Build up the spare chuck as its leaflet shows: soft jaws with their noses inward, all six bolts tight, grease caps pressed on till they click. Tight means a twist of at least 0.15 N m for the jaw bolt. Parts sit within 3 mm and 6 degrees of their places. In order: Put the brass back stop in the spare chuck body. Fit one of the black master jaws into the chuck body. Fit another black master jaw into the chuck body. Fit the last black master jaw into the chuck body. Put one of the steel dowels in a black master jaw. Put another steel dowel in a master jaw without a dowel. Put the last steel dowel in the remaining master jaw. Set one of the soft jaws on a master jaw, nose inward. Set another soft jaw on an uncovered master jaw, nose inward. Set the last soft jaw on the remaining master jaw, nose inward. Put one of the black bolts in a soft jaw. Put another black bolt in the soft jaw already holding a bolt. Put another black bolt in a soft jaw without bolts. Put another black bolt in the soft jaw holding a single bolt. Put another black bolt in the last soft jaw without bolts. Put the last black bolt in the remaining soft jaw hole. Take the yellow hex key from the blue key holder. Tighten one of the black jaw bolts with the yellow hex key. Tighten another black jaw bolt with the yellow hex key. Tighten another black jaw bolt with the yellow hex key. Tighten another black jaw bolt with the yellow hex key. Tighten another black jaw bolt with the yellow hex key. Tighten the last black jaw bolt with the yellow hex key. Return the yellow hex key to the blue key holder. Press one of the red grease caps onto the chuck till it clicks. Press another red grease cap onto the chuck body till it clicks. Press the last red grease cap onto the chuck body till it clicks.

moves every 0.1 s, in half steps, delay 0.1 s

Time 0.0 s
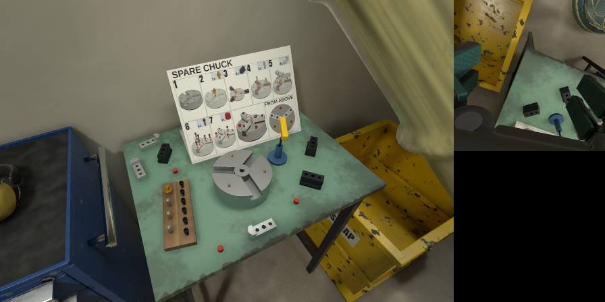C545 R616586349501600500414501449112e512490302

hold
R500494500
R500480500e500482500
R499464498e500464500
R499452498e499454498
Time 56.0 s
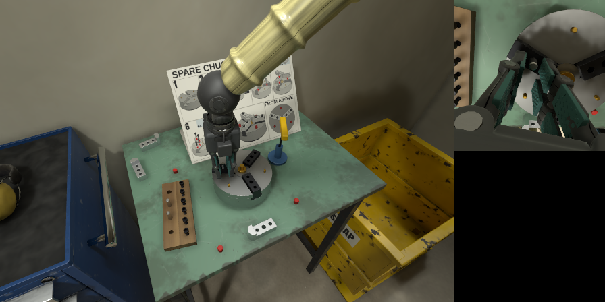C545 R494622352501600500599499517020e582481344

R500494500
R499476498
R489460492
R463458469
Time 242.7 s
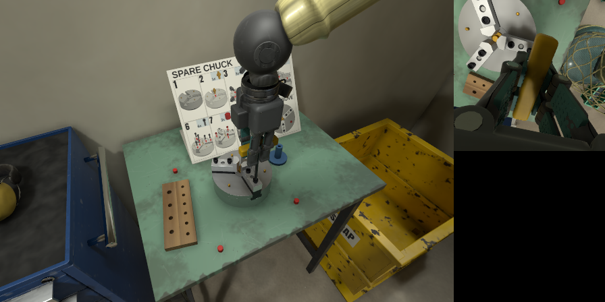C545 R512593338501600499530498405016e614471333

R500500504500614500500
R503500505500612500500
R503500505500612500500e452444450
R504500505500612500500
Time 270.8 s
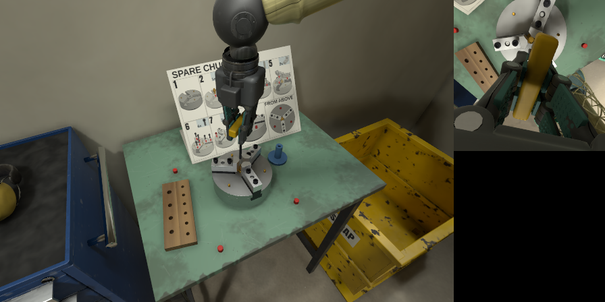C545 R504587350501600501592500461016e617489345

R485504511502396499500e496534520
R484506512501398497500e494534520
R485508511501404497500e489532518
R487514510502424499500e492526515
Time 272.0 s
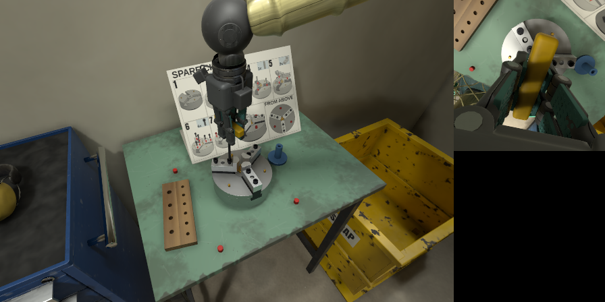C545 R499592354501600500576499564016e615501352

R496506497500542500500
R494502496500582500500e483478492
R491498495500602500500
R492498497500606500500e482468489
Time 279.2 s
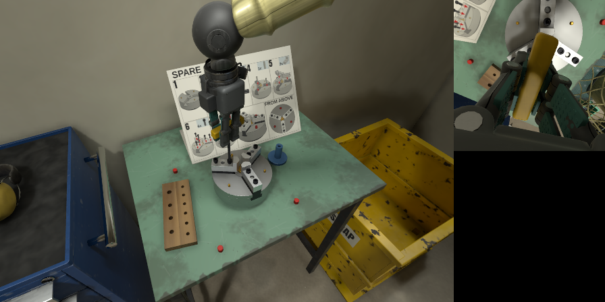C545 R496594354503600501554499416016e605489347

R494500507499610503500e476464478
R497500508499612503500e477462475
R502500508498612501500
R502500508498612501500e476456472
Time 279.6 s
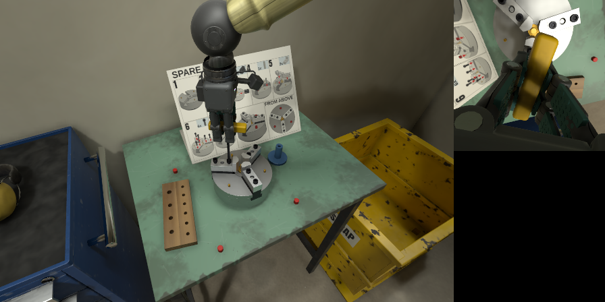C545 R495594356502600499473499404016e600480343

R503500507500616500500e472454469
R507500506500618500500e469450462
R508500503502618499500e466448456
R510500502502616499500
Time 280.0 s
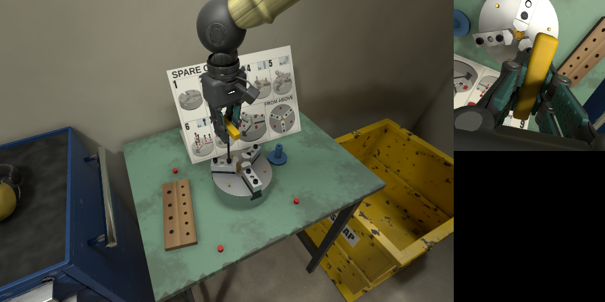C545 R497594358500600497409499459016e595470336

R509500500499618498500
R510500498499618498500e444444442
R509500496499618498500e440446438
R508500494499618498500e431448433
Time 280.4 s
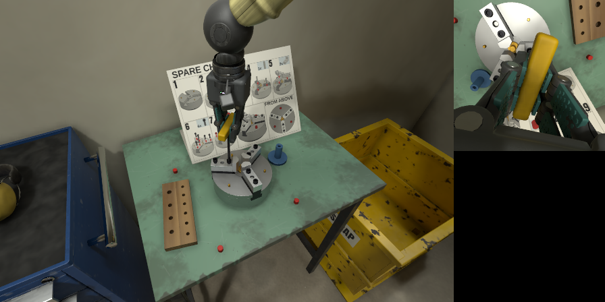C545 R499594358499600497411500546016e586459324

R507500490499618498500e422452428
R506500489501618497500e416456424
R503500488501616497500
R503496492499586498500
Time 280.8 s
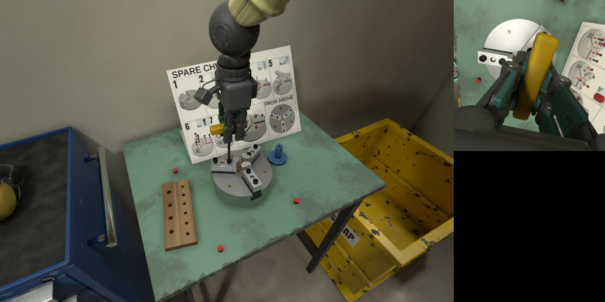C545 R500594356497600500480500598016e571448310

R501486497499528498500
R501482502499468498500e529502515
R498488505499420498500e564520552
R494498507499392498500e575534571
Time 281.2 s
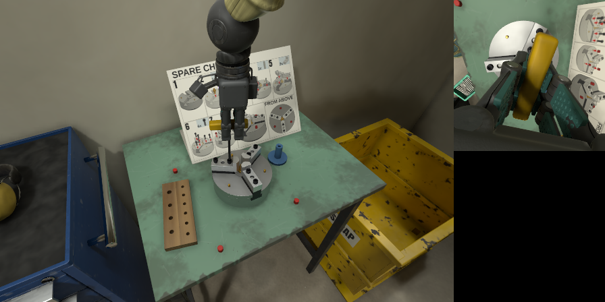C545 R500591355498600500487500599016e565445303

R493502508500384500500e577544574
R492500506500384500500e573548572
R493498503500386500500e567552568
R493498503500386500500e560554562
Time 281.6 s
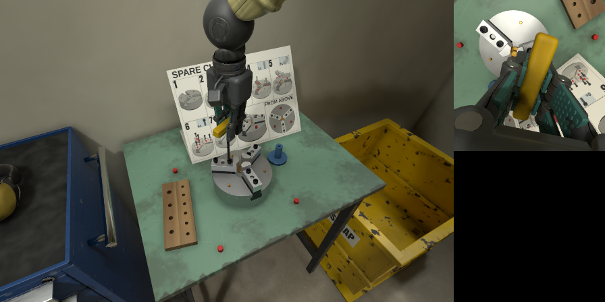C545 R498591357499600498416501554016e581454318

R492500502502384499500e552556560
R491500500502384499500e545556554
R492500497500384500500e538554548
R493500494500384500500e534554544
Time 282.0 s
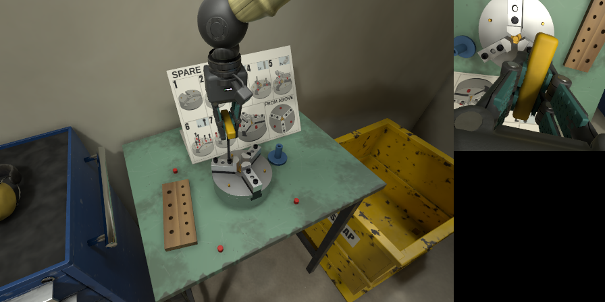C545 R497591357501600498405500470016e593466331

R493500494502384499500e530552541
R495500494502384499500e526550536
R496500491501384497500e524546533
R498500490501386497500e522544529
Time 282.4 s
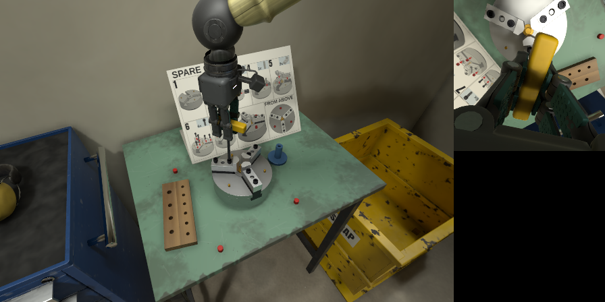C545 R496591356502600499463500407016e600477340

R500500491500388500500e523540525
R502500490500388500500e524540522
R503498492500390500500e523538520
R504500494502390499500
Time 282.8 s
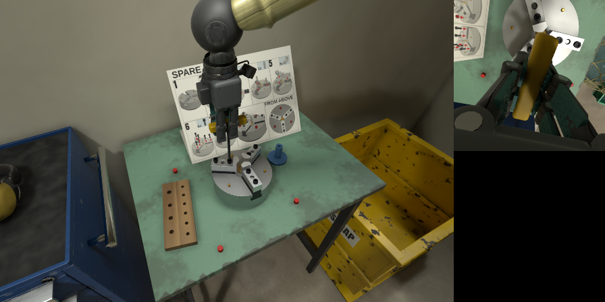C545 R496591354502600500545499411016e605486346

R505500496502392499500e523536516
R506500495502394499500
R507500497500394500500e525538515
R507500497499396498500e523536516
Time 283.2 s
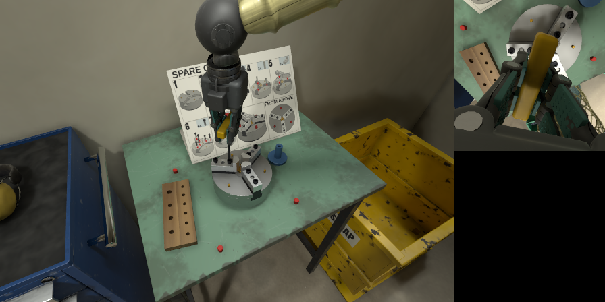C545 R497591354501600502596500471016e610493349

R506500499501396497500e519534513
R505500502502398499500
R505498502500426500500
R502498499500468500500
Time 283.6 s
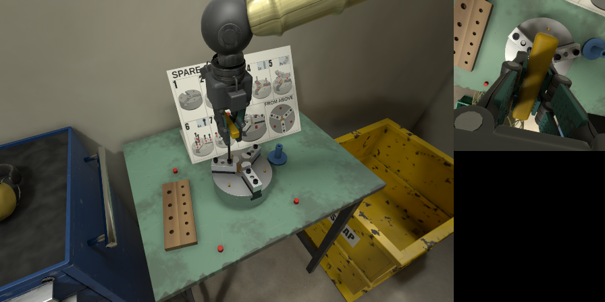C545 R499591354500600502589500545016e615501352

R499500498500492500500
hold
hold
R500500500
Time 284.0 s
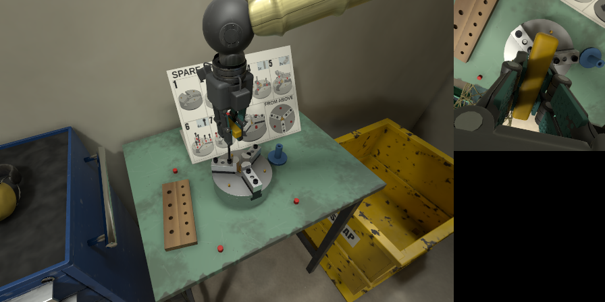C545 R499591354499600501586500552016e615501352

R498504501
R498508501e498510505
R498510501
R497508499500526500500
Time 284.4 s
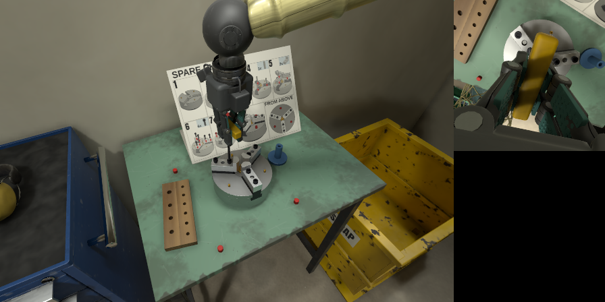C545 R499593354500600501586500552016e615502353

R494506496500568500500e487482495
R492504497500596500500
R490502498500602500500e480470490
R491500500501602502500e480472490
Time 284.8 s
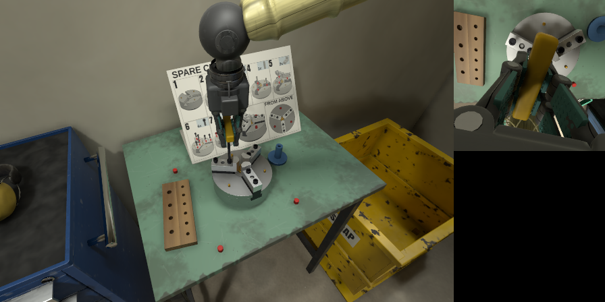C545 R498594354501600501600499501016e612499352

R491500500501604502500e479468488
R492500502499606503500e480466485
R493500503499608503500e477466484
R494498505499608503500e477466484
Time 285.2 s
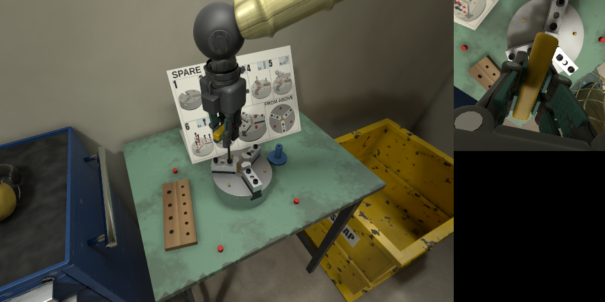C545 R496594354502600501571499430016e607492349

R494498505498608501500e477466484
R494500507500612500500e478466482
R497500508501612502500e478462477
R499500507501612502500
